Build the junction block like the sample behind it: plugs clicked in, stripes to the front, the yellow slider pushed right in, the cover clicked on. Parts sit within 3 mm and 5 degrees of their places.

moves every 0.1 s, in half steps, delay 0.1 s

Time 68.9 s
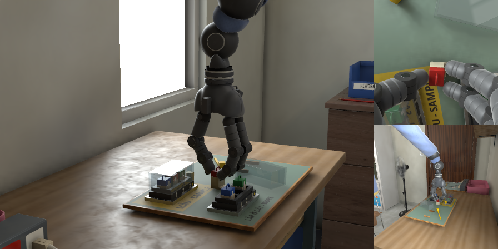C512 R517587542500600500578500437021t500478675i515522677m485521678e583449614

Rt500503501i500496501m500495500
Rt500504500i500496500m500495500
Rt500499500i500495500m500499500
Rt500502499i500498499m500498499
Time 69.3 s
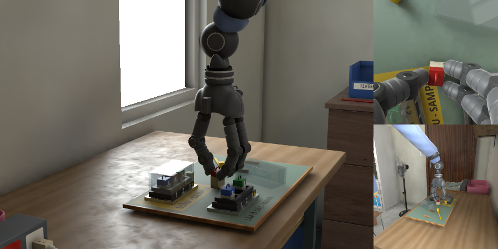C512 R517587542500600500578500437016t500480677i515519679m485519679e583449614

Rt500504498i500497498m500496498
Rt500506498i500499499m500497499
Ri500498499m500497499
hold
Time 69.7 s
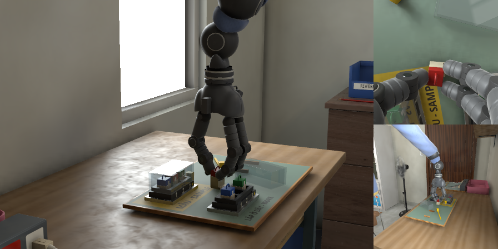C512 R517587542500600500578500437016t500480676i515519678m485518678e583449614

hold
R503490499
R503482499
R501466498
R501452496
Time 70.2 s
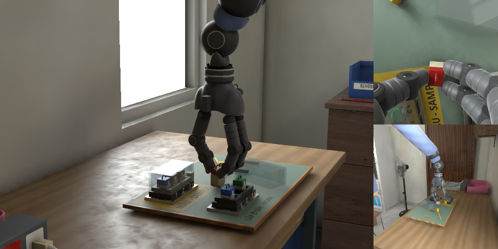C512 R517585542500600500578500437016t500480676i515519678m485518678e584448614

R504440489500498500500
R508438475501494498500e513466479
R513446454500488500500e510468463
R517460432500484500500
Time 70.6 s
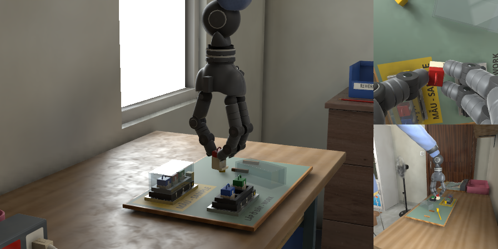C512 R517575540500600500579500439016t500480676i515519678m485518678e587442613

R522482419500480500500
R521500414500478500500
R520518424500482500500
R516528444500486500500
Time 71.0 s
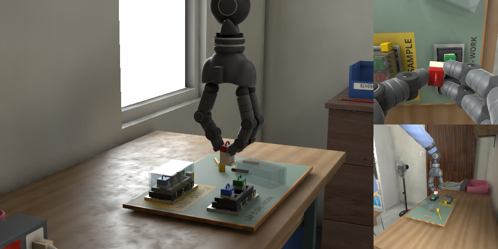C512 R521570524500600500587500450016t500480676i515519678m485518678e587439602

R510532469e485520474
R504530487
R501522496
R501514498
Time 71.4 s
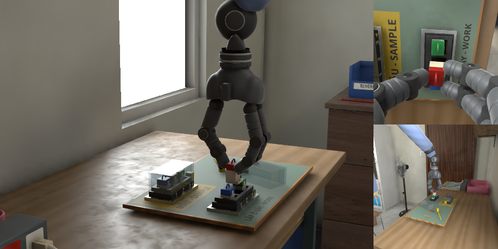C512 R523577516500600501590500456016t500480676i515519678m485518678e584442596

R503506499
hold
hold
hold
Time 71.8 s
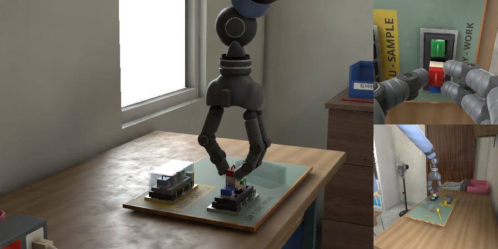C512 R523579516500600500590500456016t500480676i515519678m485518678e583443596

R500498500500498500500t500505498i500496499m500495498
R502500501498494499500t500507498i500495499m500494498
R504502501496492499500
R504506501
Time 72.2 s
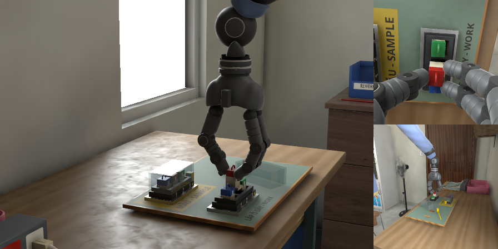C512 R523579516500600499591500458015t500480676i515519678m485518678e583443596

R502508501
R503508499i500495498
R503508499
R501508498
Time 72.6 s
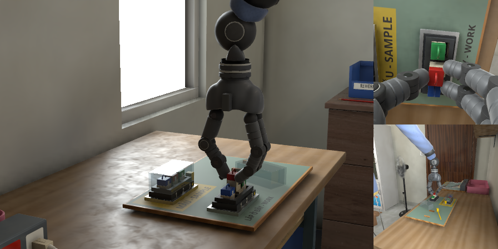C512 R523581517500600498591499459015t500481676i515518678m485518678e583445598

R501508498
R501508498
R503508499
R503510499
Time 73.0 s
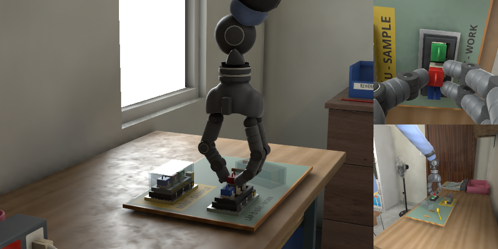C512 R523583517500600498591499459015t500481676i515518678m485518678e582446598

R503512499
hold
R501508496
hold
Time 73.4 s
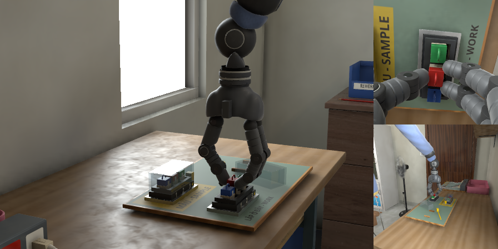C512 R523584517500600498591499459015t500481676i515518678m485518678e582447598

R503502499
R501498498
hold
hold
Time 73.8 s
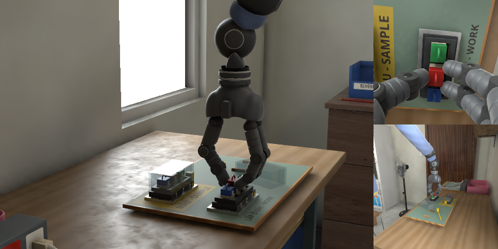C512 R523584517500600498591499459015t500481676i515518678m485518678e581447598

hold
Rt500506498i500496499m500495498
Rt500502499i500498499m500498499
Rt500499500i500501500m500501500
Rt500498500i500502500m500502500
Rt500497500i500503500m500503500
Ri500503500m500503500
R503498499i500502500
Rt500499500m500502500
hold
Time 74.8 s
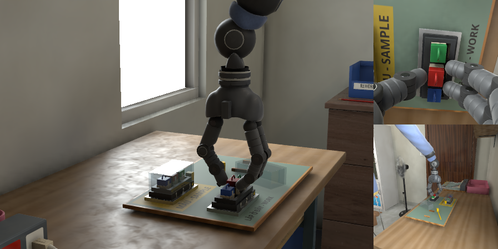C512 R523584517500600498591499459022t500477677i515522678m485522678e581447598

R500492500
R500486500500502500500
R497480501502502501500
R497478501502502501500t500503500i500498500m500497500
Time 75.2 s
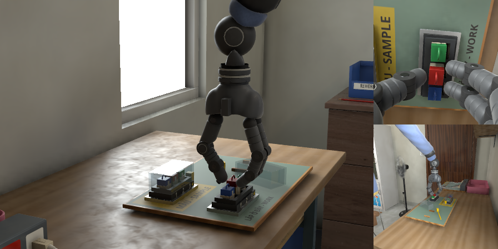C512 R523583517500600498591499459023t500476677i515522678m485523678e582446598

R497478501502504501500t500505500i500496500m500495500
R497482501t500505500m500495500
R497488501502502501500t500504500i500496500m500495500
Rt500502499i500499500m500498499
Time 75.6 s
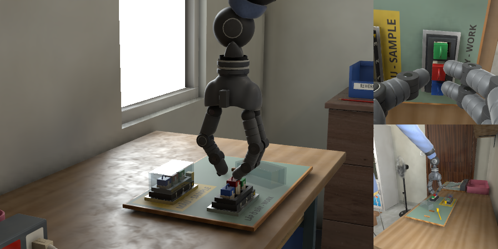C512 R522579518500600499590500457015t500481677i515519678m485518678e583444598

R501500498t500509497i500494498m500493498
R501502498t500501500i500499500m500499500
R503504499t500506498i500496499m500495499
R503506499t500496502i500501501m500502501
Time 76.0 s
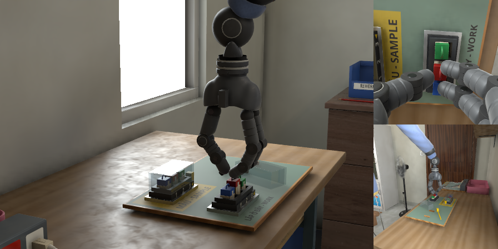C512 R522579518500600500590500457006t500486675i515515677m485514677e583444597

R503508497
R503508497i500501501
R505508497
R505514497m500502501
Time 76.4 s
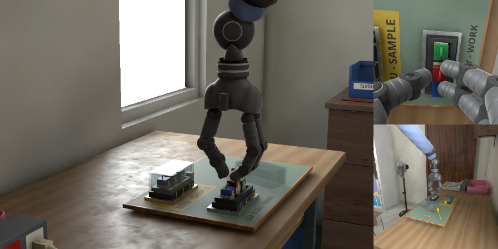C512 R522581517500600500590500457009t500483677i515515677m485514677e582445597

R504518499m500503501
R502520501i500502502
R502524501m500504502
R502528501m500505503
